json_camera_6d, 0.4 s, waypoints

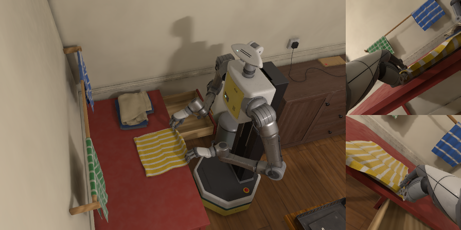R 14 88 1943, -29 72 63, -89 4 -45, 0, tips 19 53 130, 26 63 136, 6 58 134, -11 55 131. L 98 281 1781, -72 57 39, 66 40 64, 0, tips 19 -53 130, 29 -62 135, 6 -62 135, -11 -56 131. Base. Camera 2328, 0 -68 -74
{"right": {"position": [0.014, 0.088, 1.943], "rotation": [0.350, 0.691, -0.632, -0.892, 0.040, -0.450], "gripper": 0.000, "thumb": [0.019, 0.053, 0.130], "index": [0.026, 0.063, 0.136], "middle": [0.006, 0.058, 0.134], "ring": [-0.011, 0.055, 0.131]}, "left": {"position": [0.098, 0.281, 1.781], "rotation": [-0.210, -0.719, 0.662, 0.660, 0.395, 0.639], "gripper": 0.000, "thumb": [0.019, -0.053, 0.130], "index": [0.029, -0.062, 0.135], "middle": [0.006, -0.062, 0.135], "ring": [-0.011, -0.056, 0.131]}, "base": [0.000, 0.000, 0.000]}

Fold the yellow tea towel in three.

{"right": {"position": [-0.012, 0.075, 1.914], "rotation": [0.358, 0.688, -0.631, -0.898, 0.068, -0.435], "gripper": 0.000, "thumb": [0.021, 0.077, 0.116], "index": [0.022, 0.040, 0.125], "middle": [0.006, 0.050, 0.130], "ring": [-0.011, 0.055, 0.131]}, "left": {"position": [0.077, 0.268, 1.755], "rotation": [-0.214, -0.721, 0.659, 0.761, 0.300, 0.575], "gripper": 0.000, "thumb": [0.021, -0.078, 0.116], "index": [0.021, -0.041, 0.126], "middle": [0.006, -0.050, 0.129], "ring": [-0.011, -0.056, 0.131]}, "base": [0.000, 0.000, 0.000]}
